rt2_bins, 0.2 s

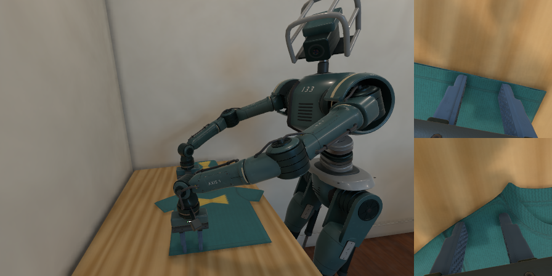R 578 -178 14, -1 -1 -100, -100 0 1, 40. L 578 218 15, 0 1 -100, 100 0 0, 40. Base. Camera 551 817 510, -7 -97 -23, -99 9 -7

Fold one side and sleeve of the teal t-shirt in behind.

0 128 128 131 128 128 128 163 128 128 130 128 128 128 163 128 128 128
